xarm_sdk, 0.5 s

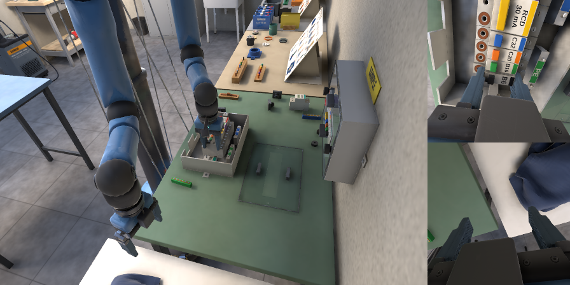R 361 -528 132, 0 0 -100, 0 -100 0, 94. L 337 -110 74, 0 0 -100, 98 17 0, 44. Base. Camera 719 -727 738, -38 64 -67, 89 45 -8
right.set_servo_cartesian([361.2, -528.1, 131.8, 180.0, 0.0, 0.0])
right.set_gripper_position(850)
left.set_servo_cartesian([337.3, -109.7, 74.4, 179.8, 0.2, 100.0])
left.set_gripper_position(399)
base.move(0.0, 0.0, 0.0)

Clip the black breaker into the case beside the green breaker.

right.set_servo_cartesian([361.3, -528.0, 131.7, 180.0, 0.0, 0.0])
left.set_servo_cartesian([337.2, -110.0, 51.9, 179.7, 0.2, 99.8])
left.set_gripper_position(290)
base.move(-0.1, 0.0, 0.0)
